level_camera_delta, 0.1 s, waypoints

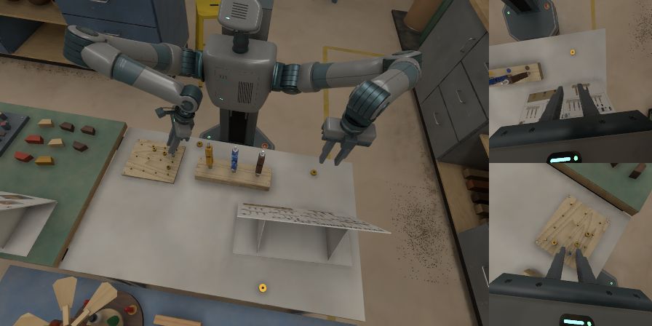R -230 855 582, -38 92 -11, -29 0 96, 26. L 314 671 432, 0 100 0, 99 0 -14, 36. Base. Camera 1756, 6 85 52, 100 -7 0

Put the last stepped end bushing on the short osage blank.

R500514501500499499500 L501500500500500500500 B500500500
